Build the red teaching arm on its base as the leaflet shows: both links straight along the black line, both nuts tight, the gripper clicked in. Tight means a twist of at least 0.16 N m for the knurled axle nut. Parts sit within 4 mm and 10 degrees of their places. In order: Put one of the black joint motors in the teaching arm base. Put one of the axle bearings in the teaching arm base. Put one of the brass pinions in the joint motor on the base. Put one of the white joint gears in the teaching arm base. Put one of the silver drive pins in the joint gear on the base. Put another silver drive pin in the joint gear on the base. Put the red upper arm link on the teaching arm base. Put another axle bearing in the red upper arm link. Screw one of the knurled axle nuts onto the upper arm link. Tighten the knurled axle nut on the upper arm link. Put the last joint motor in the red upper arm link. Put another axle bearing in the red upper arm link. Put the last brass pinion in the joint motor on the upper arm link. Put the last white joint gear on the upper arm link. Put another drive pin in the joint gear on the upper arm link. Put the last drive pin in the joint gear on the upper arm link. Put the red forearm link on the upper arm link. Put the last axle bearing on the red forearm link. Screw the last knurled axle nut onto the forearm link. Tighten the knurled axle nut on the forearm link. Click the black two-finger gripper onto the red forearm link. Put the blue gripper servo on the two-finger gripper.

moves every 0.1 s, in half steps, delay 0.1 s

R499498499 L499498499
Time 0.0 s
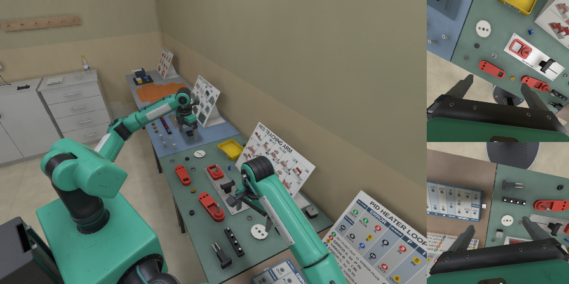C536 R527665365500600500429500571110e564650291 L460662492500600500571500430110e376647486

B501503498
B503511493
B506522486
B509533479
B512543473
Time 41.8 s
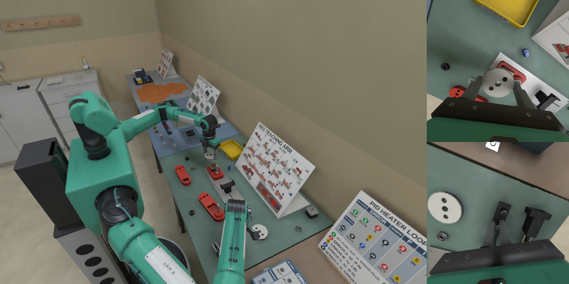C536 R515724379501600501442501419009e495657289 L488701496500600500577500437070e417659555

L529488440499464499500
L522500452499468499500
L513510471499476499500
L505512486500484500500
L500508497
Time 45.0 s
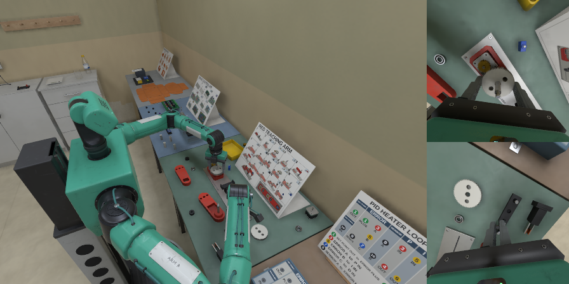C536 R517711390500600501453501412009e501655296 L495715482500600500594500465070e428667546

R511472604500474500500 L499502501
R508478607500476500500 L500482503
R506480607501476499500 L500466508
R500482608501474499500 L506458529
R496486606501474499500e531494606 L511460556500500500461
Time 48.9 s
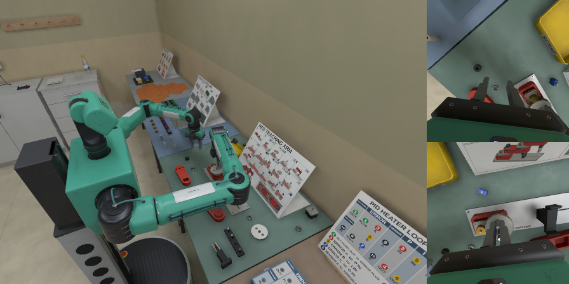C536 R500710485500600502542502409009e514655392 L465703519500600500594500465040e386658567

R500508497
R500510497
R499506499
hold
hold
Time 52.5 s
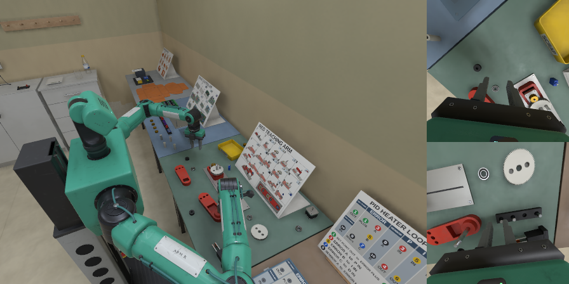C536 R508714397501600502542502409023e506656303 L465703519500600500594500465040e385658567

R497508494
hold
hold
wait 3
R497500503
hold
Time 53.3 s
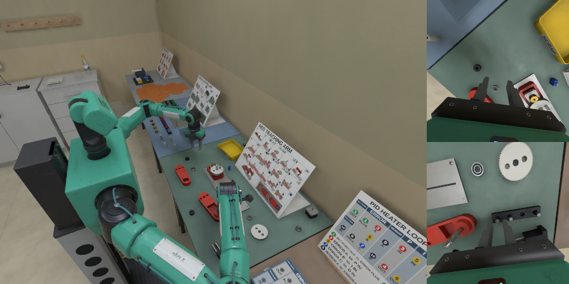C536 R508716395500600502542501409023e504657301 L465703519500600500594500465040e386658567

hold
hold
R499508499
R498520496499502501500
R498526496
R499524499
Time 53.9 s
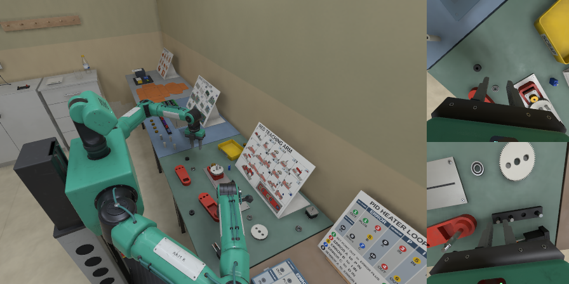C536 R508718395500600501541501409023e505658302 L465703519500600500594500465040e386658567

R497520500
R497516500
R499510499
hold
hold
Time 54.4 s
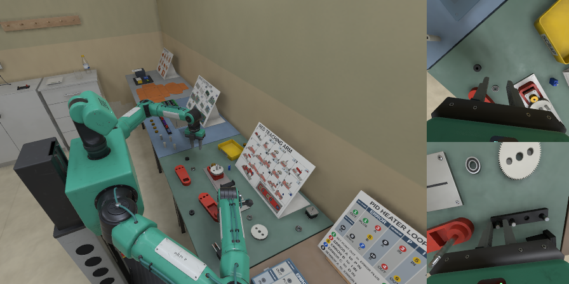C536 R508724395500600501541501409023e505660302 L465703519500600500594500465040e386658567

R497498500500500500477
hold
hold
hold
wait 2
R500482500
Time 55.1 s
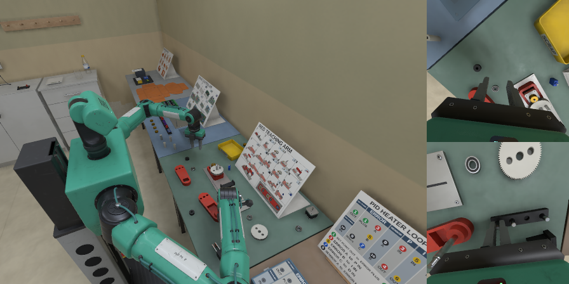C536 R508724395500600501541501409009e505660302 L465703519500600500594500465040e386658567

R500462500
R497440506
R494428516
R493420537e526468537
R490422559e537466558
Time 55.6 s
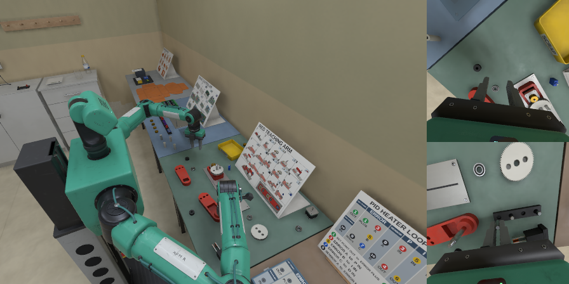C536 R507713396500600501541501409009e506656303 L465703519500600500594500465040e386658567

R487436577
R482452589
R481466596
R480476600
R481486602e531492609
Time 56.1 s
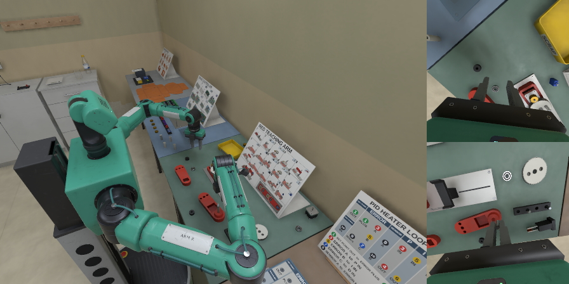C536 R504698416499600501541501409009e516650324 L465703519500600500594500465040e386658567

R481492602e523492609
R481498602e515496608
R481502602e510502609
R480508600e503504605
R480512600e498506603
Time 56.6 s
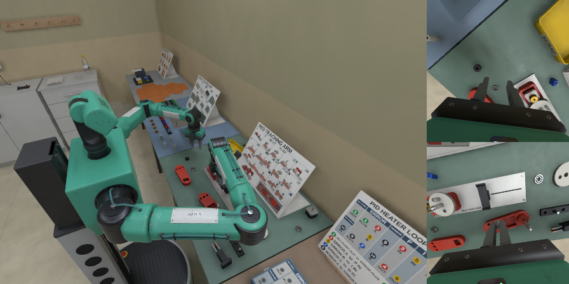C536 R499697443499600500541501409009e521649353 L465703520500600500594500465040e386658567

R480514600e491508602
R481518599e487510598
R484522593
R484526583
R489526566
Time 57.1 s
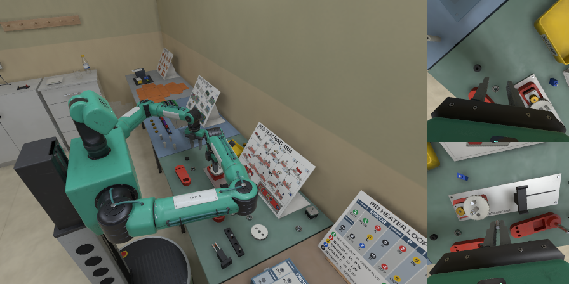C536 R494701469499600500541501409009e518650380 L465703520500600500594500465040e386658567

R493526547
R496522526
R496518510
hold
R499502499
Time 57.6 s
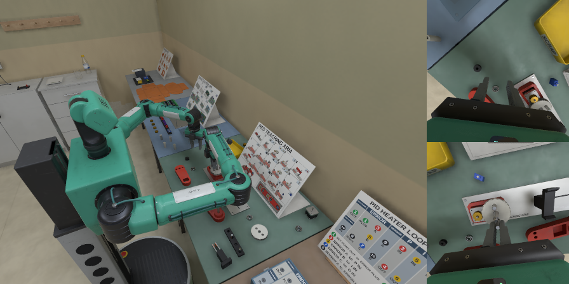C536 R492708481499600501541501409009e514654390 L465703520500600500594500465040e386658567

hold
hold
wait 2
R500498494
hold
hold
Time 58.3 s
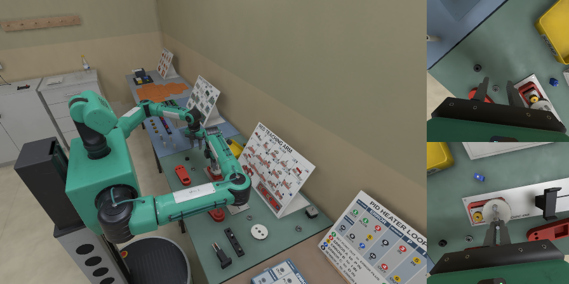C536 R492708481499600501541501409009e514654390 L465703520500600500594500465040e386658567

hold
R497500497
R497502497501502501500
R497506497
R499506499
R499506499
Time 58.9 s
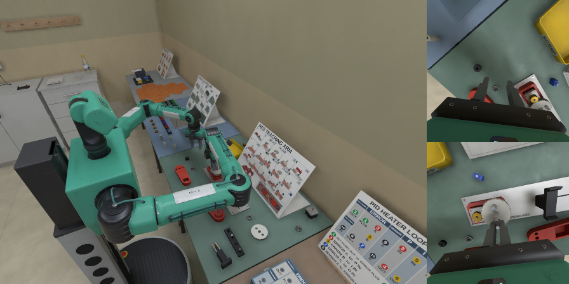C536 R491709481498600501540502409009e514655390 L465703520500600500594500465040e386658567

R499504499
R500506497
R500508497
R500510497
R499506499
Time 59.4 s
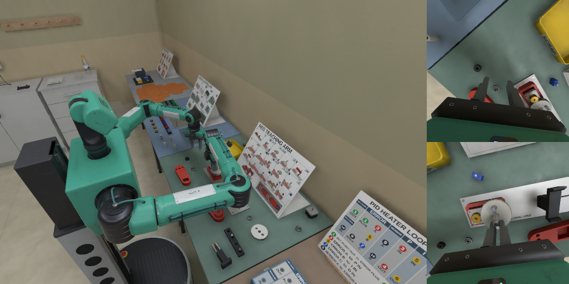C536 R492711481498600501540502409009e514656390 L465703520500600500594500465040e386658567

R499502499
hold
hold
R500498497
hold
hold
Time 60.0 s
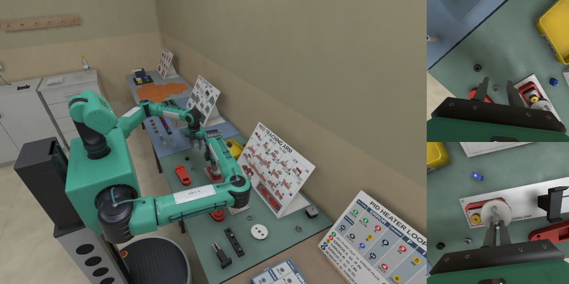C536 R492712481498600501540502408009e514657390 L465703520500600500594500465040e386658567

hold
R499498499500500500514
R499498499500500500509
hold
hold
R498492496
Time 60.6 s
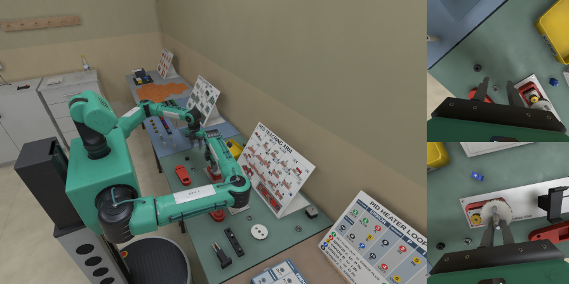C536 R492712481498600501540502408018e514657390 L465703520500600500594500465040e386658567

R498480496
R500468492501504499500 L497500492
R497464479501514499500 L493504478
R495470463500524500500 L487512461
R495480452500532500500 L483522444500498500500
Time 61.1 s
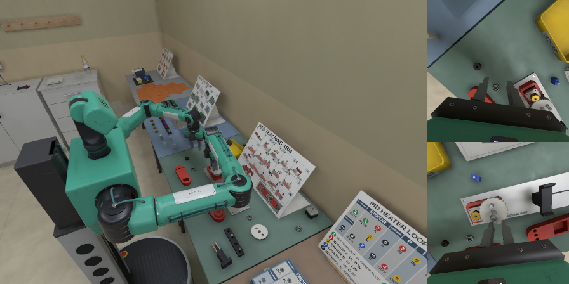C536 R491706478499600502534502406018e515654388 L464704517500600500594500465040e386659566

R494490446500538500540 L480530436
R494496446500540500540 L481538434
R494500446499538501540 L481544443
R494502446499538501521e509502454 L486544455
R493502445500540500500e508498456 L490540472
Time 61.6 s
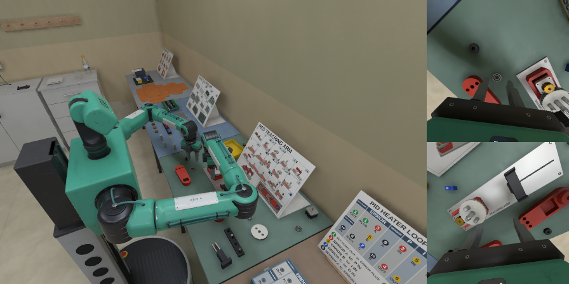C536 R490704465499600502502502400072e518654377 L460714502500600500594500466040e391664565

R493504445500540500500 L495530485
R494506446500540500500 L498520493
R494506446500538500500 L500506497
R494508446499538501500
R494508446499538501500
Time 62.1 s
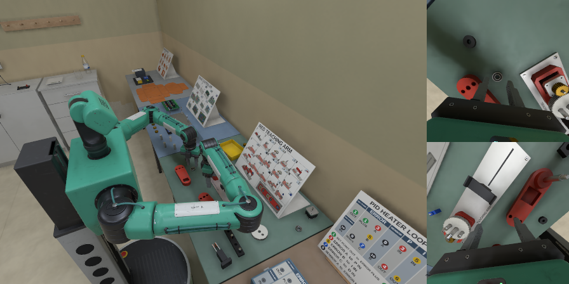C536 R489706451499600502466502406072e520655365 L459720500500600500594500466040e392668564

R493508448500540500500
R493512448500540500500
R495514449499540501500
R495518449499538501500
R495520452499536499500
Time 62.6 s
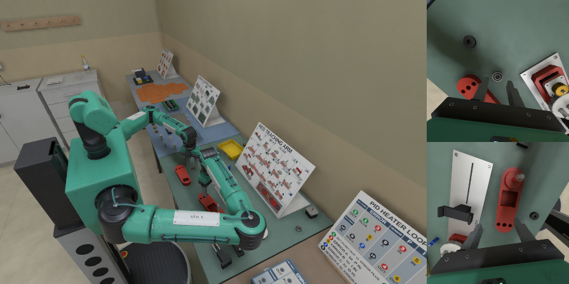C536 R488709438499600502435501424072e520658352 L459720500500600500594500466040e392668564

R494526456499534499500e495512461
R495528463500530500500e494508468
R496524478500522500500e496512478
R498516490500514500500e497512494
hold
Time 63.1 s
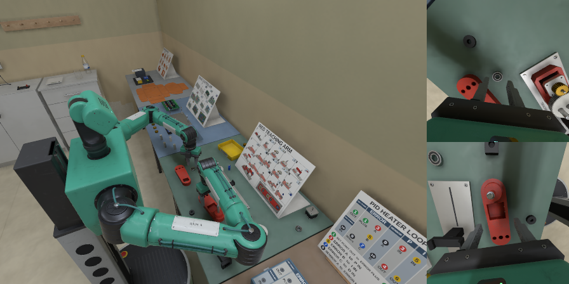C536 R487716430500600502418501443072e519661342 L459720500500600500594500466040e392667564

R499502499
hold
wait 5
R499514501
R499528501
R497540500
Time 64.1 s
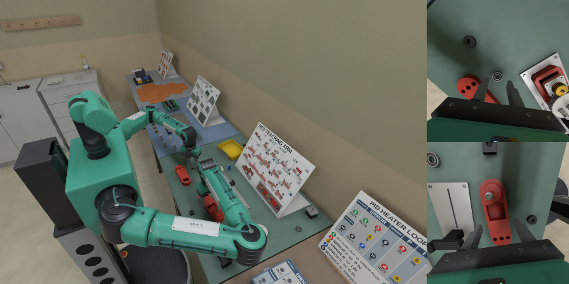C536 R487718430500600502417501444072e519662342 L459720500500600500594500466040e392667564

R499542499
R499534499
R499520499500500500500
R499508499
hold
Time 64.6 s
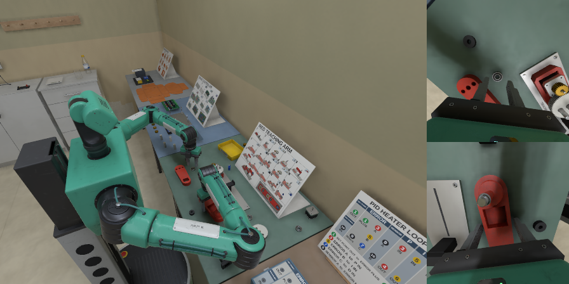C536 R487727430499600501417500444072e518667343 L460720500500600500594500466040e392667564

hold
R499500499500500500460
R499500499500500500460
R499498499500500500460
R499498499500500500490
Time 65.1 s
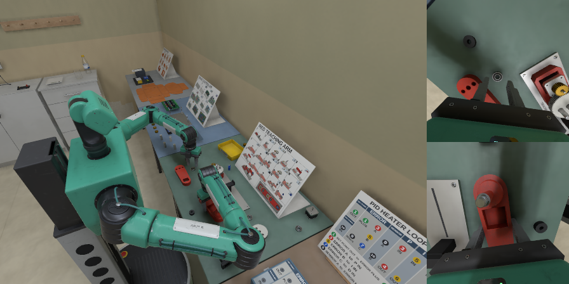C536 R487727430499600501417500444058e518667343 L459720500500600500594500466040e392667564

R499498499500500500490
R499498499500500500490
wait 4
R500482500500502500500 L499510499
R501462501500506500500 L497522500
R503442511500506500500 L497528500
R508430524500506500500 L497528500
R515426540500506500500 L499522501
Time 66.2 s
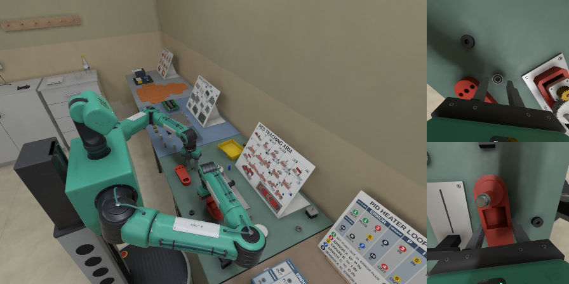C536 R488721431499600501415500447058e519665344 L459724500500600500594500466040e392669564

R520428553500506500500e510458549 L497518500500498500460
R523438564500504500500
R526446569501504499500 L499502499
R528454574501506499500
R530460578501506499500
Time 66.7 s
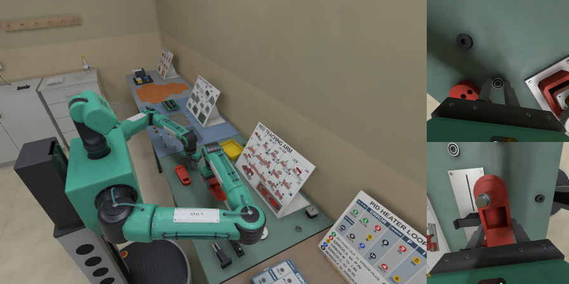C536 R493704446499600501413499450058e520655357 L459728500500600500594500467027e391671563

R530468581500506500500
R530478578500506500500
R527492565501506499500
R519504547501506499500
R511514526501506499500
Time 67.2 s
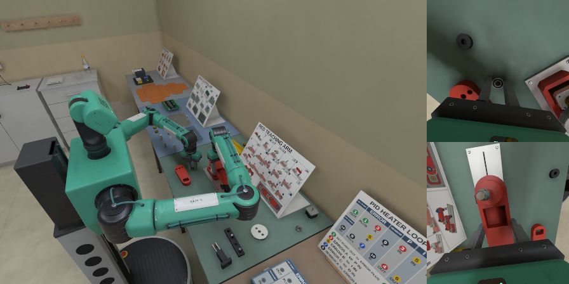C536 R501698466498600501411499455058e519652375 L459728500500600500594500467027e391671563

R503514511503504500500
R500508500
R500502497
hold
hold
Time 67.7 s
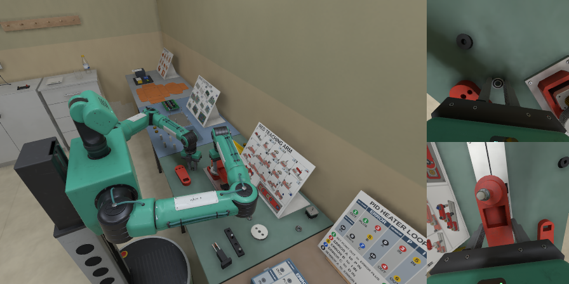C536 R502701470499600502409500458058e518653378 L459728500500600500594500467027e391671563

R498496496499500499500
R498494496494502497500
R497492494491502495500
R498498496
R498504496e499496507
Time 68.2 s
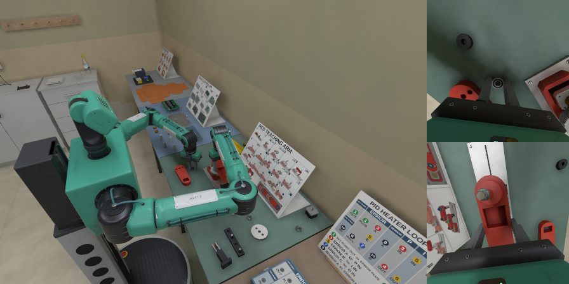C536 R502700469501600498409500459058e518652379 L459728500500600500594500467027e391671563

R500510497e499500501 Le504492501
R500508497
R499508499
R498508496
R500504497
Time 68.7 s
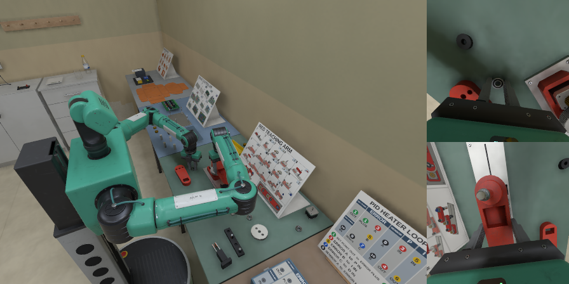C536 R502703469501600498409500459058e518652379 L459728500500600500594500467027e391670564

R500504497
R499504499
R497506497
R497508497
R500510497
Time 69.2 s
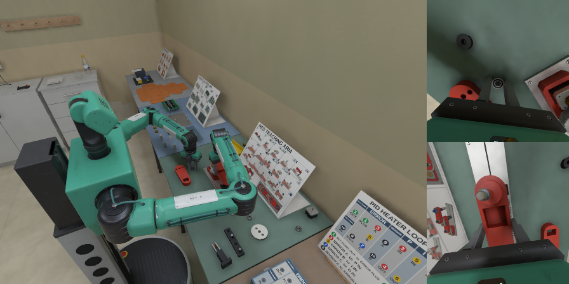C536 R502705469501600498409500459058e518653379 L459728500500600500594500467027e391670564

R500510497
R499510499
R497510497
R498510496
R500508497
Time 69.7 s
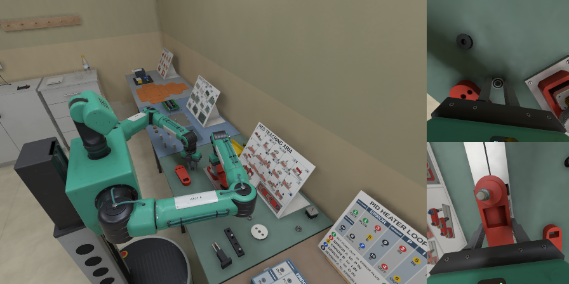C536 R502708469501600498409500459058e518655379 L459728500500600500594500467027e391670564

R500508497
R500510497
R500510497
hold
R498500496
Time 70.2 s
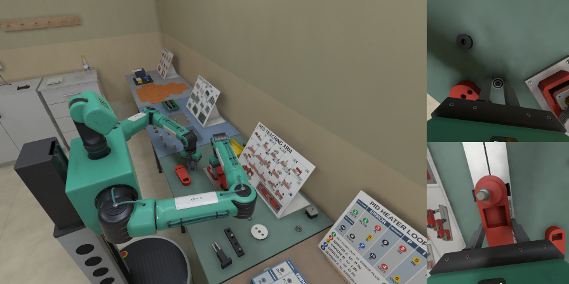C536 R502711469501600498409500459058e517657379 L459728500500600500594500467027e391670564

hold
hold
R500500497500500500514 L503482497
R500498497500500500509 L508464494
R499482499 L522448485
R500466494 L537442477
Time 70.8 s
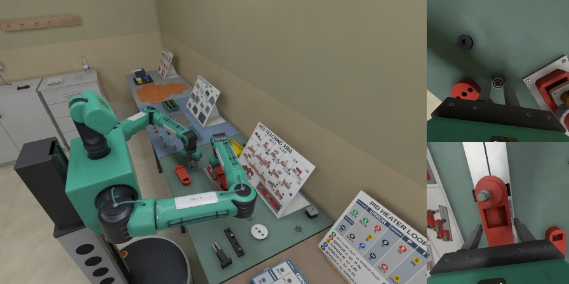C536 R502711469501600497409500459066e517657380 L460725500500600500594500467027e392669564

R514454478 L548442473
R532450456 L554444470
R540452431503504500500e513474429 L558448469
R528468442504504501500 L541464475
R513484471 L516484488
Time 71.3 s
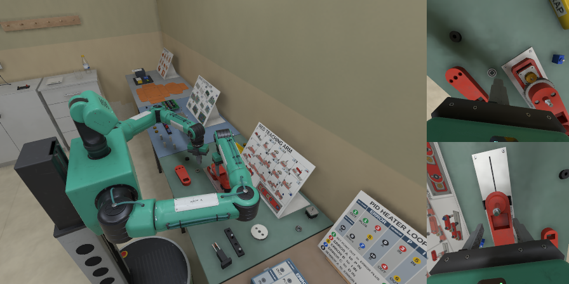C536 R508701461501600498409500460067e519652371 L472711494500600500594500467000e407664559

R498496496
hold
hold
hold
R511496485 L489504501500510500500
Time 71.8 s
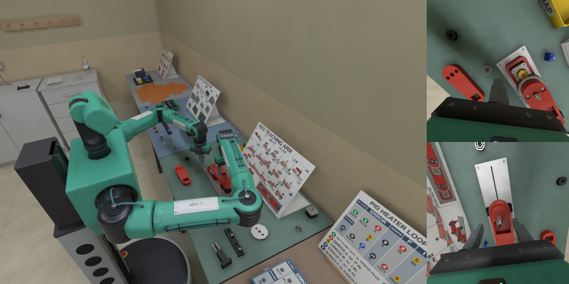C536 R509699458501600499408500460067e520651367 L475709493500600500594500467000e409664558

R524492473 L479510505500520500540
R533488454 L475516507500526500540
R538486437 L476518505500526500538
R543488420 L479520505500526500500
R545490408500502500500 L482520505500526500500
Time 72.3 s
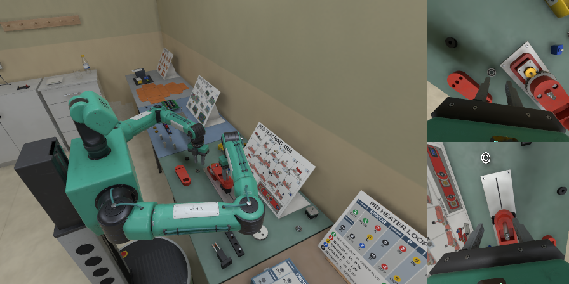C536 R516697450501600499408501460067e521650358 L470712494500600500588500452041e405665560

R543494404504508501500e491502400 L483522504500528500500
R543498404510516504500e485502397 L485524502500526500500
R545500408512522505500 L489522501501522499500
R551502411512524505500 L494518500501516499500
R561500420513526504500 L497510500
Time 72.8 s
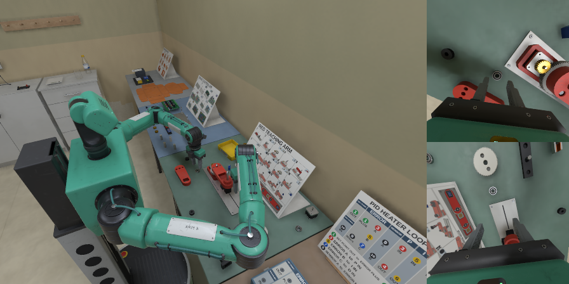C536 R528696426499600505405501470067e518651332 L467718495500600500574500433041e401668561

R570502428514526502500
R580502441514524502500
R588502453513524501500 L500498500
R596500468510520501500e498498496 L500498500
R599500479507514501500
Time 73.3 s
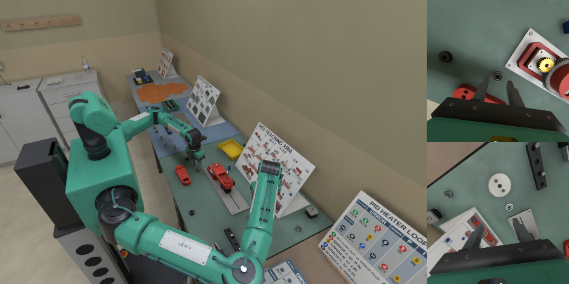C536 R548697409499598518400500492067e512654315 L466720495500600500572500431041e400668561

R601500489
R602500498501502499500
R602500509
R601502516
R600506520e525492595
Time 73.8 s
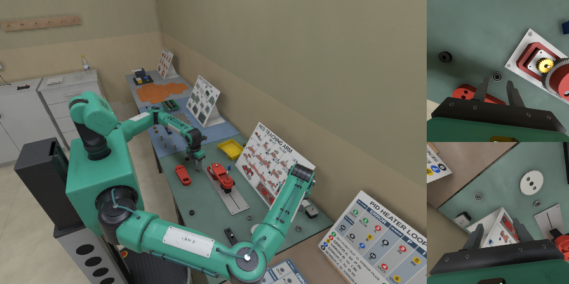C536 R575698407499598522400499498067e516654324 L467720495500600500572500431041e401668561

R597510523
R592518526
R581526527
R558532523
R536534517
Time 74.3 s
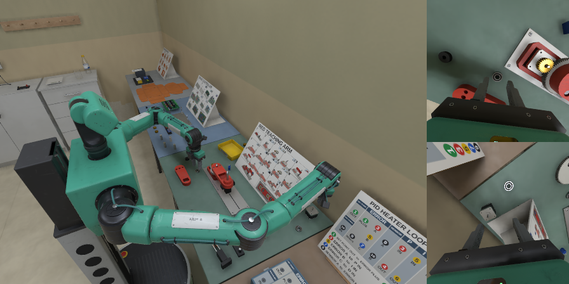C536 R600702412499598522400499498067e521653352 L467720495500600500572500431041e401668561

R517530508
R504520504
R497510500
hold
hold
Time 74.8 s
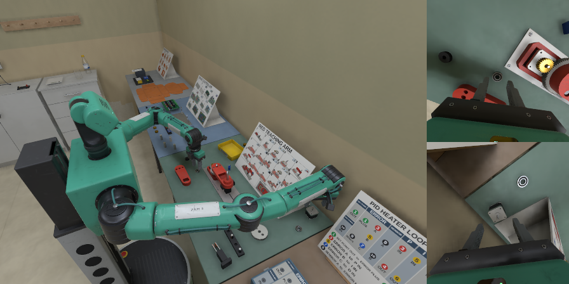C536 R606709415500598521400500498067e520655365 L467720495500600500572500431041e401668561

hold
hold
hold
R492496500 L497500500
hold
L497498500
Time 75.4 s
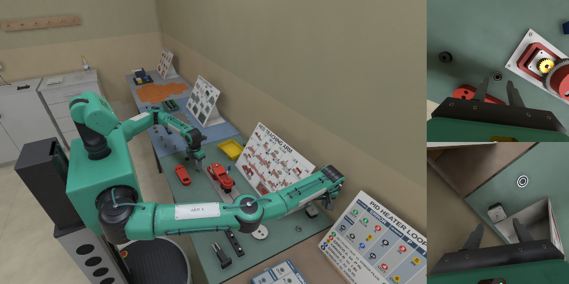C536 R605709415500598521400500498067e520655364 L466720496500600500572500431041e400668561

hold
hold
L500510500500502500500
L500522500
L497530500
L497528500
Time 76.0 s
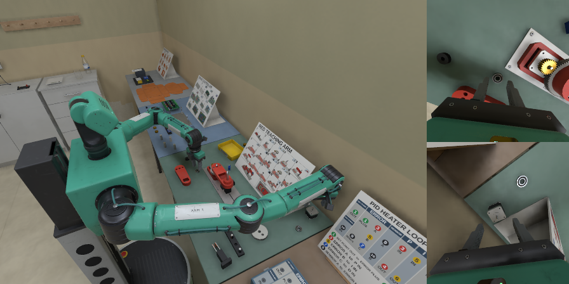C536 R605709415500598521400500498067e520655364 L467722496500600500571500430041e400669561

L497524500501500501500
L499518499
hold
hold
hold
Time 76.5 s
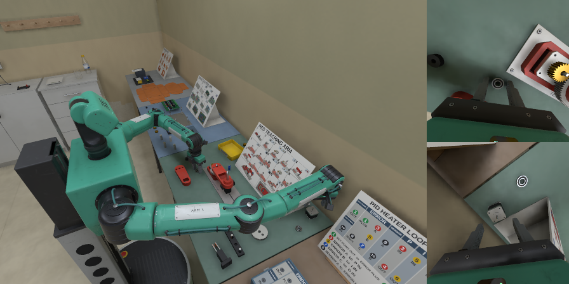C536 R605709415500598521400500498067e520655364 L466728496499600500571501430041e400672561

L499498499499500499460
hold
L497500500500500500500
hold
hold
hold
